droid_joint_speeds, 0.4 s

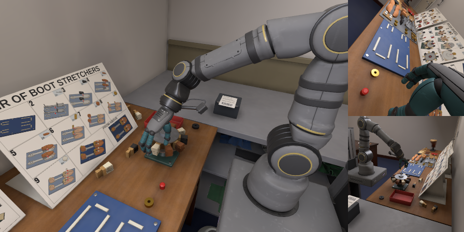R joints -1 -4 -7 127 44 52 -96, 390 67 129, 0 -1 -100, 45 89 0, 48, tips 13 9 105, 20 70 105, 5 70 105. Torso joints 472. Base. Camera 209 430 486, 30 -80 -53, -92 -38 6

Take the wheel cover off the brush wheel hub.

[0.27, 0.01, -0.25, -0.11, -0.05, -0.09, 0.30, 0.40, 0.000, 0.000, 0.000, 0.000, 0.000, 0.000, 0.000, 0.000, 0.000, 0.000, 0.000, 0.000, 0.000]
